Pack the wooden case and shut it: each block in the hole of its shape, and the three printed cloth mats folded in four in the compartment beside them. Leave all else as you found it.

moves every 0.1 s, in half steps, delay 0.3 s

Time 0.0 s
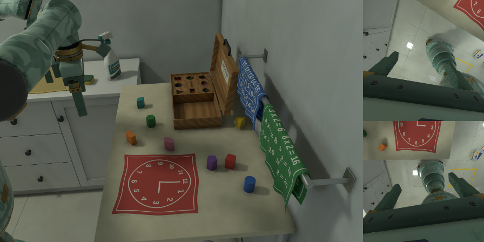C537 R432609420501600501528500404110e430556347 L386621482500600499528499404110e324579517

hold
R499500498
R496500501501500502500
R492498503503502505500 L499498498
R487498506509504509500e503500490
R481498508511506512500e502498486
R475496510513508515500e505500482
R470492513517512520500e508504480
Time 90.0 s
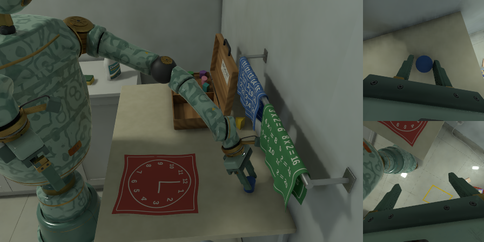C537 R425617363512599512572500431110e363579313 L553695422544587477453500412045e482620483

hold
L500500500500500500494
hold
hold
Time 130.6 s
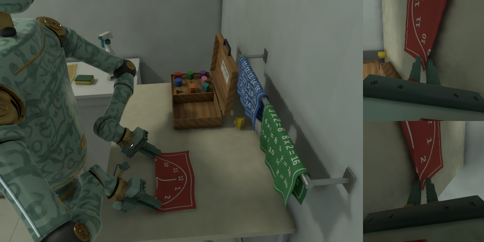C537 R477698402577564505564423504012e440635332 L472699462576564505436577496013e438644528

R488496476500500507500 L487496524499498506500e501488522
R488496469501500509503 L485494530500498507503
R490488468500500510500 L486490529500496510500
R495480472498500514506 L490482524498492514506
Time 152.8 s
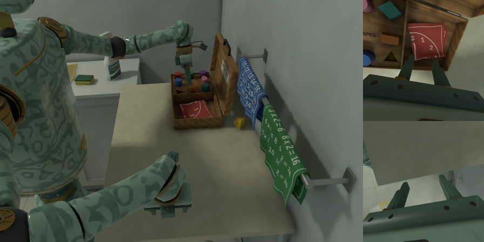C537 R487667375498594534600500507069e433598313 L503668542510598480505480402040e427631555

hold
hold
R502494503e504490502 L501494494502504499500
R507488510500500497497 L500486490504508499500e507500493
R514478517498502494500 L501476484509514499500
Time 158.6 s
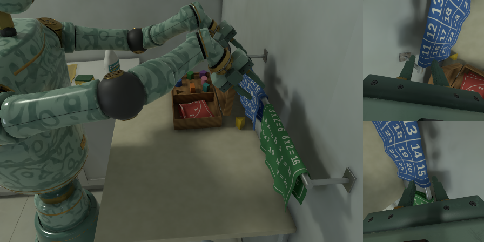C537 R552616437574567505566425504038e469577375 L548616491574567505433574496037e456612526

R513512501 L514512500
R510510500500498500497 L510510500
R508506501 L508506501
R506504501 L504504499
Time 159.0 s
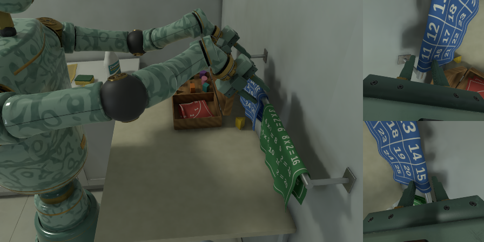C537 R556620437576564505564423504038e470580376 L552620491576565505436576496037e456613525

hold
hold
L498498501
hold
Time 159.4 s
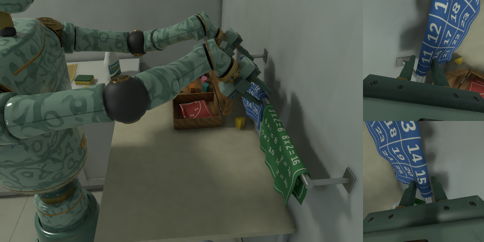C537 R558622437576564505564424505035e470582378 L554622491576565505436576496037e456613524

hold
hold
hold
hold
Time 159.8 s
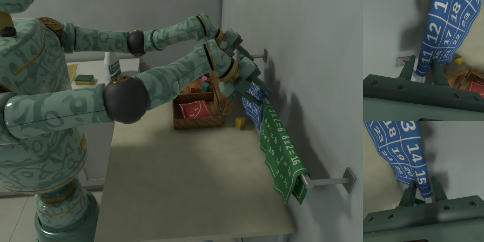C537 R558622437576564505564424505035e470582378 L554622491576565505436576496037e456613524

hold
hold
hold
hold
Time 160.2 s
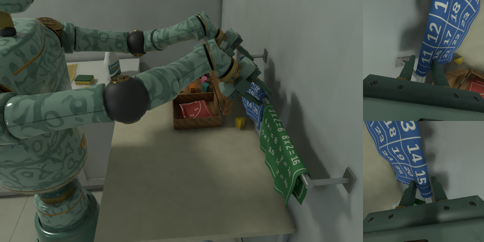C537 R558622437576564505564424505035e470582378 L554622491576565505436576496037e456613524

R500498500500500500497 L500498500499500498497
R502496499
R500496500500500500497 L499498498500500500497
R498498501500500500497
R498498501500500500497 L497500500500500500497
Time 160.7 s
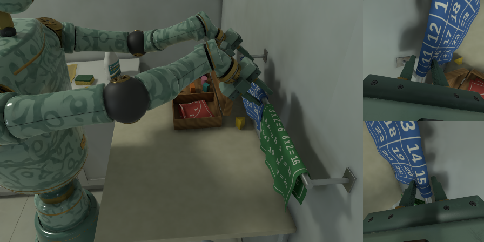C537 R558622437576564505564424505034e470582378 L554622491576564505436577495034e456614524

R499498498500500500497 L498500501
R499498498502500499497 L498498501500500500497
R500498500502502499497
R498500501500502500497 L499498498500500500497
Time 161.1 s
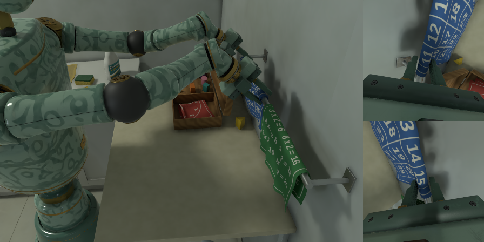C537 R558622437576565505564424505028e470582378 L554622491576564505436577495028e456614524

R498500501499500498497
R497498500499498498497 L498500501500500500497
R499498498500500500497
L500498500500500500497
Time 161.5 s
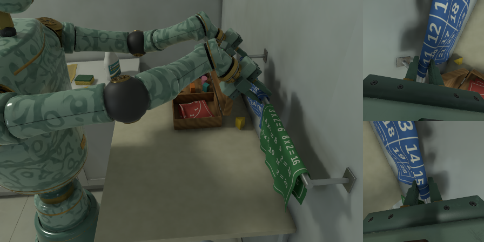C537 R558621437576564505564423504022e470582378 L554622491576564505436577495022e456614524

R499498498500500500497
L500498500502500499497
hold
hold
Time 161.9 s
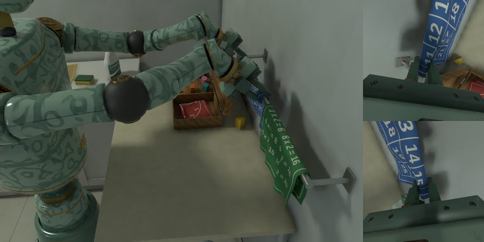C537 R558621437577564505564423504019e470582378 L554622491576564505436576495019e456614524

hold
hold
hold
R497498500 L497498500
hold
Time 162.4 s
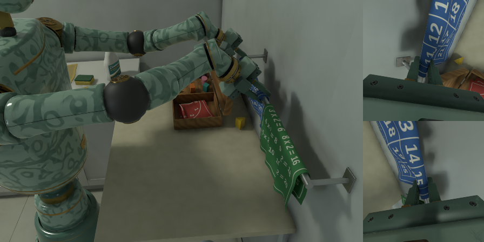C537 R558621437577564505564423505019e470582378 L554622491576564505436577496019e456614524

R494496499 L496496501
R493494500 L493494500
R492492499 L492492499
R490492500 L490490500
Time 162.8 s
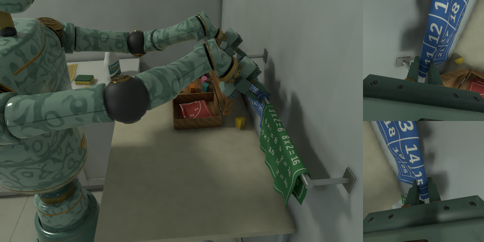C537 R558621437577564505564423505019e470582378 L554622491576564505436577496019e456614524

R489490498 L489490498
R490490500 L489490498
R490492500 L492492499
R490492500 L492492499
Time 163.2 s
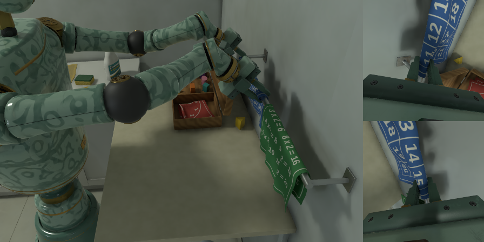C537 R557621437577564505564423504019e470581377 L553621491576564505436577496019e456614524

R490492500 L490492500
R490492500 L490490500
R488492501 L490492500
R490492500 L492492499
